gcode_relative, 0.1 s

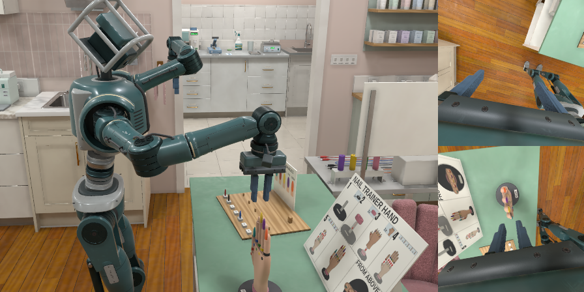R 448 -510 297, -3 0 -100, -100 -7 3, 22. L 294 494 377, 0 0 -100, 0 -100 0, 110. Base. Camera 174 -1506 801, 15 93 -33, 99 -16 1

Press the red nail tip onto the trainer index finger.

T1 G91 G1 X0.6 Y20.4 Z-10.1 A0.2 B-0.1 C0.3 S22.1
